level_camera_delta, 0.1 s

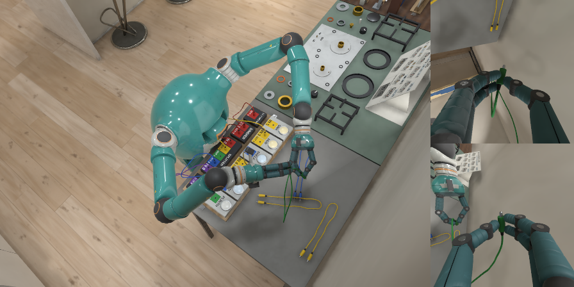R 99 981 431, 94 25 22, 32 -84 -43, 6, tips 0 -13 145, 12 10 147, -12 10 146. L 179 1188 497, -6 46 -89, 84 -46 -29, 3, tips 0 9 145, 12 -10 146, -12 -12 146. Base. Camera 1475, -12 87 48, 99 13 0

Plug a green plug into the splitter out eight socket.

R489563511457484498494t500517493i500487494m500487494 L503441516493507482497t500484493i500513495m500512495
